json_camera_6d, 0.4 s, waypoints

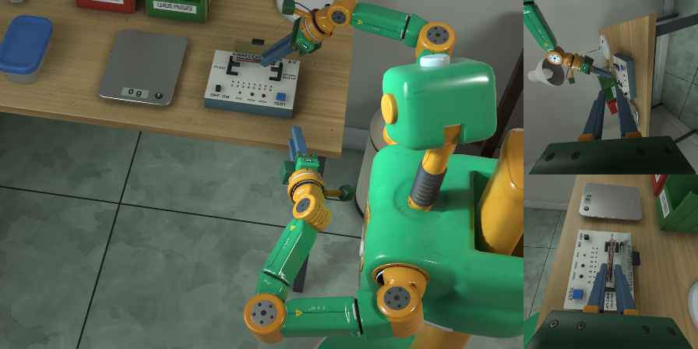R 12 -261 1834, -67 33 66, 17 -80 58, 13. L 66 -72 1625, -10 -62 78, -20 78 59, 19. Camera 1434, 4 -58 -81
{"right": {"position": [0.012, -0.261, 1.834], "rotation": [-0.719, -0.504, -0.479, 0.172, -0.796, 0.580], "gripper": 0.013}, "left": {"position": [0.066, -0.072, 1.625], "rotation": [0.974, 0.098, 0.205, -0.204, 0.778, 0.594], "gripper": 0.019}}

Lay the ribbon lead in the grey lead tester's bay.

{"right": {"position": [0.009, -0.250, 1.853], "rotation": [-0.723, -0.477, -0.500, 0.130, -0.805, 0.579], "gripper": 0.000}, "left": {"position": [0.066, -0.072, 1.626], "rotation": [0.974, 0.100, 0.206, -0.205, 0.777, 0.595], "gripper": 0.019}}
